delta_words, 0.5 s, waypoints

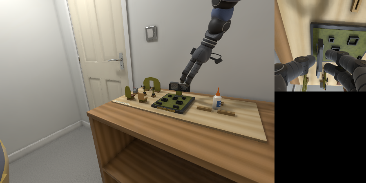R 245 159 630, -36 90 24, -60 -2 -80, 18, tips 0 -21 177, 15 19 178, -15 19 177. Base. Camera 277, -2 30 95, 100 7 0

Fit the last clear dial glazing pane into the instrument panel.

R right 6 up 3 near 6 tipaway 10 tipleft 12 open 1t500500500i500500500m500500500 B500500500
